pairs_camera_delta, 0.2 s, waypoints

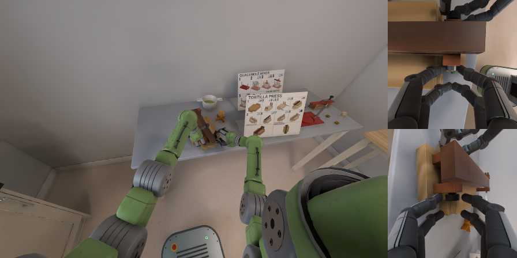R 162 48 852, -55 -11 83, -18 -95 -25, 34, tips 19 -25 147, 18 25 146, -18 24 146, -18 -25 146. L 38 80 824, 27 52 81, 34 74 -59, 18, tips 18 16 146, 18 -18 146, -18 -6 142, -18 6 142. Base. Camera 730, 0 -68 -74

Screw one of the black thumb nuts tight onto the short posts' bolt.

R: position x=-2 y=-1 z=+1 rotation rx=-2.6 ry=+0.7 rz=-0.6 grip=-9 thumb thumb_x=+0 thumb_y=+6 thumb_z=+0 index index_x=+0 index_y=-4 index_z=+0 middle middle_x=+0 middle_y=-4 middle_z=+0 ring ring_x=+0 ring_y=+5 ring_z=+0 | L: position x=+0 y=+0 z=+0 grip=-14 thumb thumb_x=+0 thumb_y=-13 thumb_z=-5 index index_x=+1 index_y=+18 index_z=-8 middle middle_x=+0 middle_y=+7 middle_z=-3 ring ring_x=+0 ring_y=-7 ring_z=-3 | base forward=+0 left=+0 turn_left=+0.0
